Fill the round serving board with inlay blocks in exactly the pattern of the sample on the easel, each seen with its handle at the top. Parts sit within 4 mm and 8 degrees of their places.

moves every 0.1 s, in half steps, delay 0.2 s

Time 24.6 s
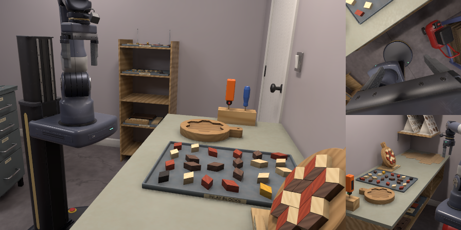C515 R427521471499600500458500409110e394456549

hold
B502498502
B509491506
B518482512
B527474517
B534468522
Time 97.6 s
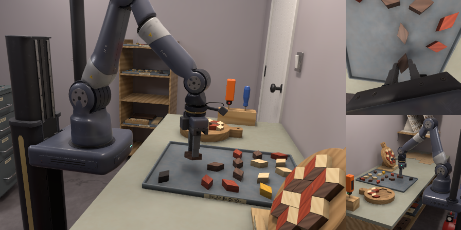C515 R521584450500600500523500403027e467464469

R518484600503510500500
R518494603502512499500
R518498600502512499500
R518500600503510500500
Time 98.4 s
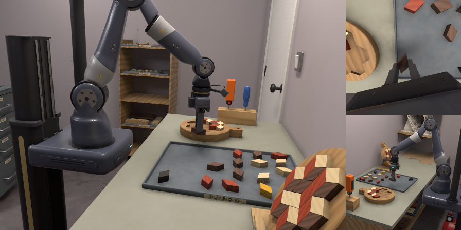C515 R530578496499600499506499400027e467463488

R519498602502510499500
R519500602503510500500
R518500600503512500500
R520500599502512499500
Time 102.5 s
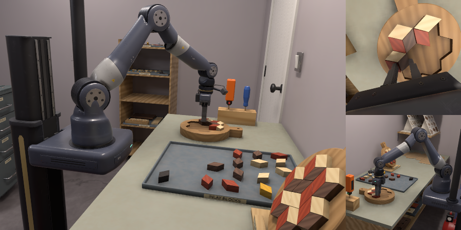C515 R542587551499600500483500402031e482478515

R497484441500504500500
R498488415500504500500
R499492402500504500500
R498496395500506500500
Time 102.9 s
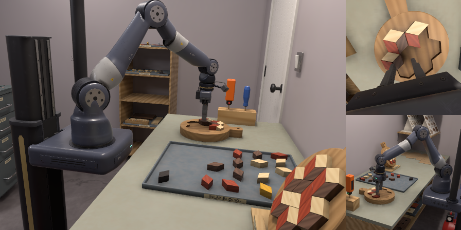C515 R541582545500600500481500402043e480475510

R498498391499506498500
R497498389499506498500
R497500389
R498500388498504501500
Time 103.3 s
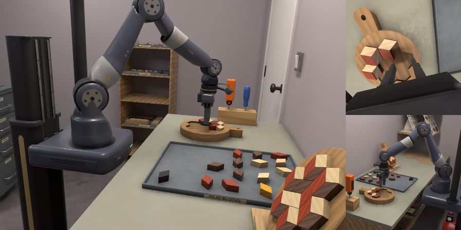C515 R541581523500600501477501403043e478470500

R498498391498506501500
R498498391500506500500
R498500391499506498500
R498500391499506498500
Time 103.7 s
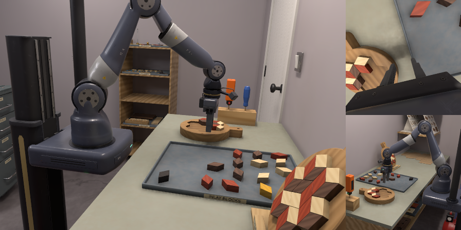C515 R540581499500600500474500403043e476468489

R499500392498506501500
R499502390498506501500
R499506392
R497510404499504498500
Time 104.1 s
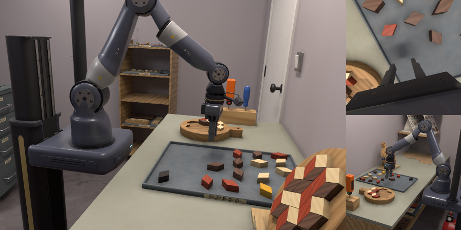C515 R540582475500600501470501405043e476467479

R498514418499506498500
R500518441497506500500
R499522461498504501500
R499518478500502500500
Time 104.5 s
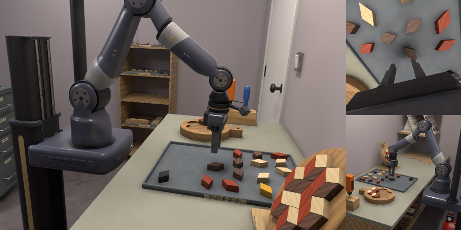C515 R539584452500600501465501406043e478470469

R499512491
R499506498
hold
hold
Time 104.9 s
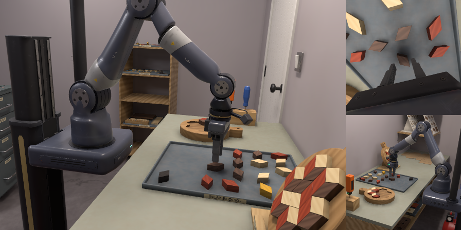C515 R539588448500600500464500407043e480471467

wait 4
R498500501
hold
hold
hold
R496514501500502500500
R496528501
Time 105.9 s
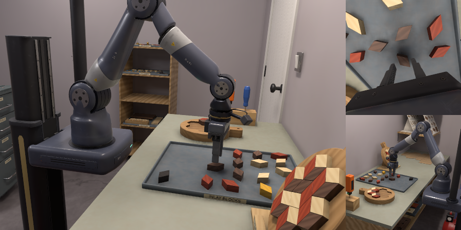C515 R539588448500600500464500407043e480471467

R497530500
R497522500
hold
hold
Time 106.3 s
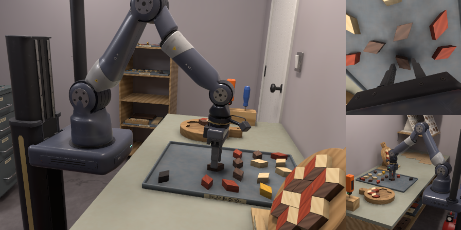C515 R539594448500600500463500407043e483473466

R500498500500500500460
R500500500500500500460
R498500501500500500462
hold
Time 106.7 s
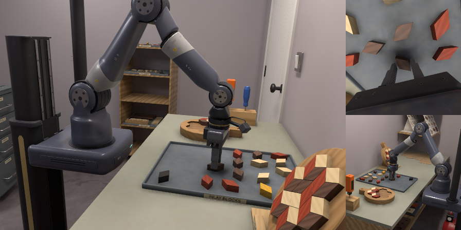C515 R539594448500600500463500407034e483474466

hold
hold
R499486498
R497470500
R498452504500506500500
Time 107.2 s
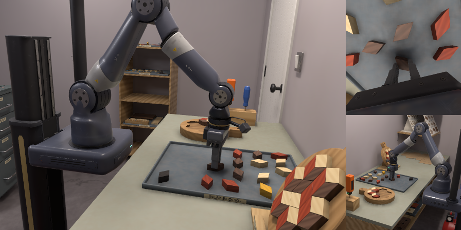C515 R539594449500600500463500407027e483473466

R499442516500512500500
R502444543500518500500
R501454573500522500500
R501470593500522500500
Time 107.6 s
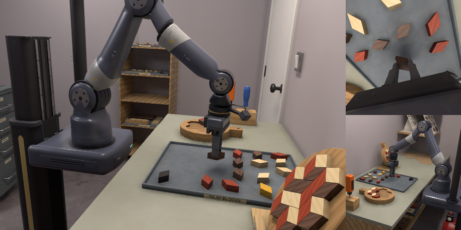C515 R539582453500600500456500410027e477469470

R502484602500524500500
R502494605503524500500
R502498605503522500500
R503498606502524499500
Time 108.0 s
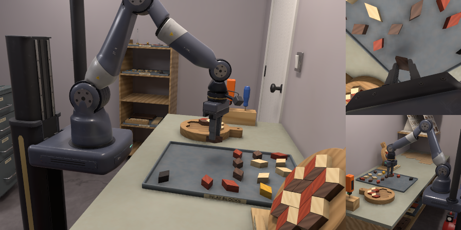C515 R540578474500600500441500420027e474466480

R502500605500524500500
R502500602501522502500
R504498601503522500500
R503498604502524499500
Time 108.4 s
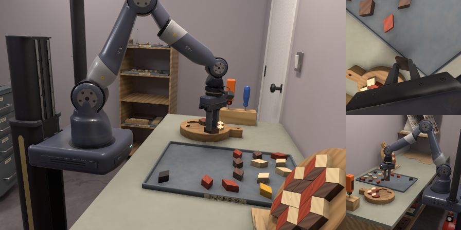C515 R541578498500600499428499431027e475467489

R503500604502524499500
R502500605502524499500
R502500602502524499500
R501502590501522502500
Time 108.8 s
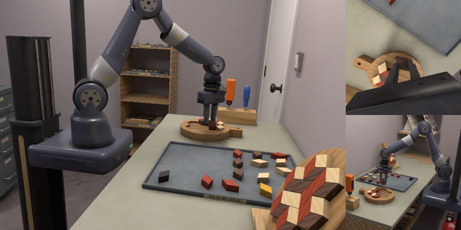C515 R543578521500600500416500446027e477470499

R502502578501522502500
R502504560502520499500
R502506543502516499500
R500506524502512499500
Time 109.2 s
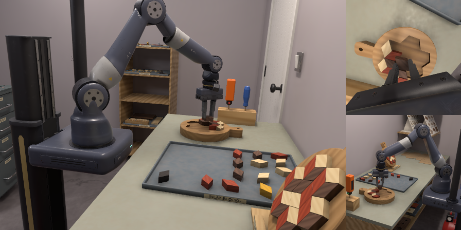C515 R544579539500600499408500460027e480474507

R499506513
R499502506500502500500
hold
hold
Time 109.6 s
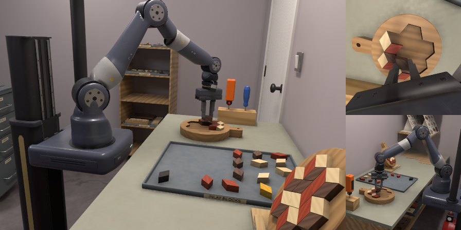C515 R544581543500600500406500465027e481475509

hold
hold
hold
R498498497
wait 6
R500504497
R500508497
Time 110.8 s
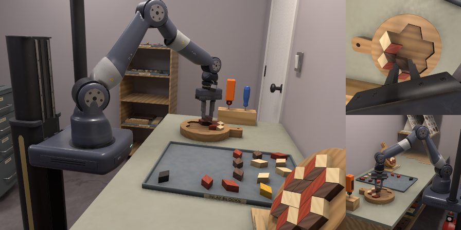C515 R544581543500600500406500465027e481475509

R499514498
R497516500
R501514502
R504510505
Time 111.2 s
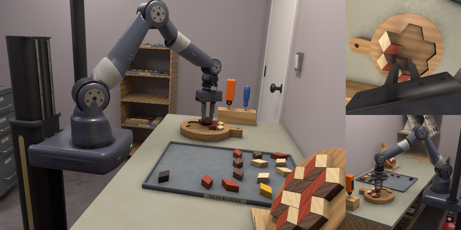C515 R544583543500600500406500465027e482476510

R502510503
R500512500500500500510
R499508498500500500504
hold
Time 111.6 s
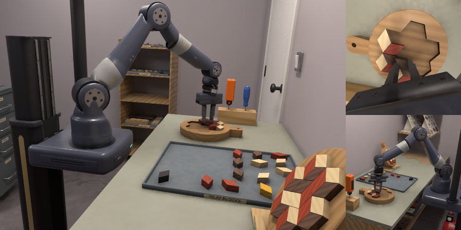C515 R545586543500600500406500465029e484478511

R496498498
hold
hold
hold
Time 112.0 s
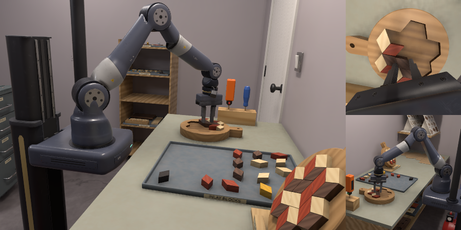C515 R545587543500600500406500465031e484478511

hold
R500486497
R501474492502502499512
R502474469
R506482444500502500500
R513490422500504500500
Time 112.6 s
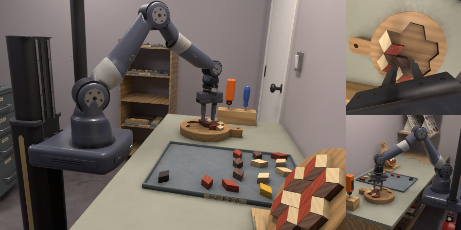C515 R545583541500600500406500466043e482476509

R515494405500506500500
R517494397500506500500
R517498397500504500500
R517498394500504500500
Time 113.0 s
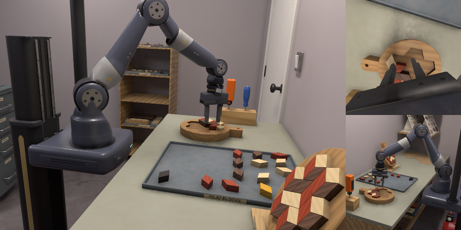C515 R548582524500600501405500469043e482474502

R517498394498506501500
R517498397497506500500
R517500397499506498500
R517500394500506500500
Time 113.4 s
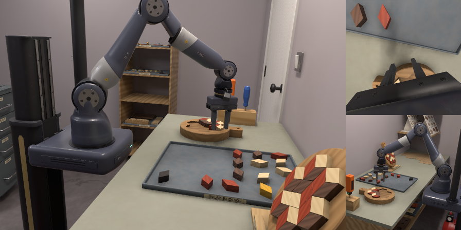C515 R552581499500600500404500473043e484473490

R517500394500506500500
R516502395499504498500
R517506397499504498500
R515512411498506501500
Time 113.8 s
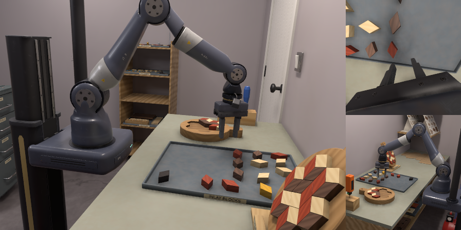C515 R556582475500600501403500477043e486474479

R512514425498506501500
R508518443499504498500
R505520459499504498500
R502518479
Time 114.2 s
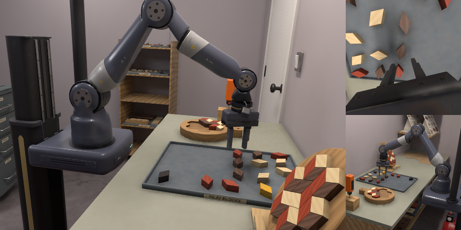C515 R558585460500600500402500481043e489477473

R501512492
R499506498
R497502500500502500500
hold
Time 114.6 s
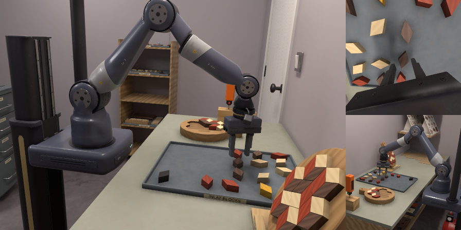C515 R559588456500600500402500482043e491480470

R498498501
hold
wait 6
R497514500
R498528497500498500500
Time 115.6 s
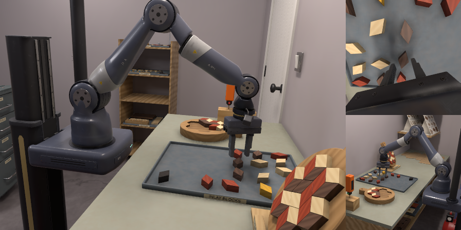C515 R559589456500600500401500483043e492480470

R498526497
R499518498
hold
R498502501
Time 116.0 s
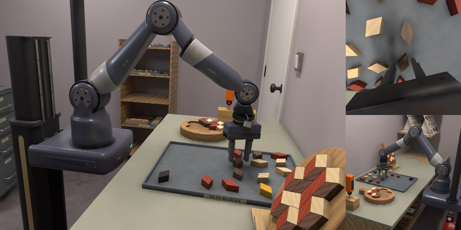C515 R559594455500600500402500482043e494482469

hold
R497498500500500500460
R499498498500500500460
R499498498499500498460
hold
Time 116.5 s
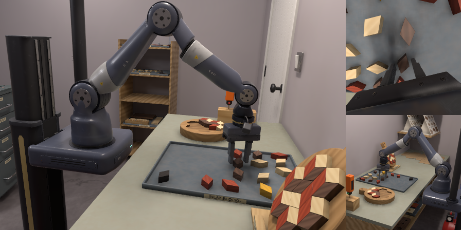C515 R559595456499600500402499482041e494482469

hold
hold
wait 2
R497486500
R497472500
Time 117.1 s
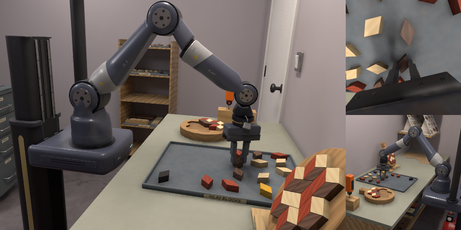C515 R559594455500600500402500482027e494482470

R497458502502490499500
R497448510501480502500
R495446533500472500500
R490452559500466500500
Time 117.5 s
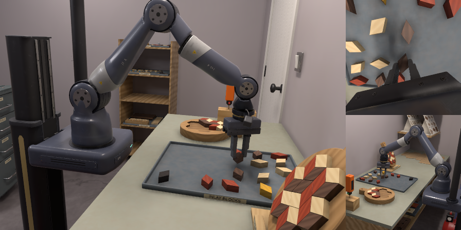C515 R559588456500600500403500477027e492480470

R486466579500462500500
R486480587500462500500
R485488592500462500500
R484496590501464502500
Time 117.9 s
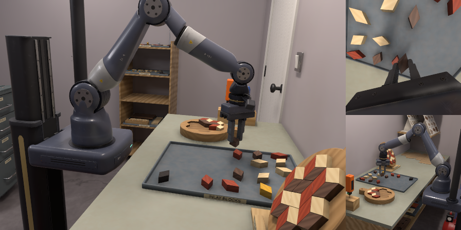C515 R557579472500600500414500449027e485474478

R484498590503464500500
R484498590502462499500
R485498592500462500500
R487500591500462500500
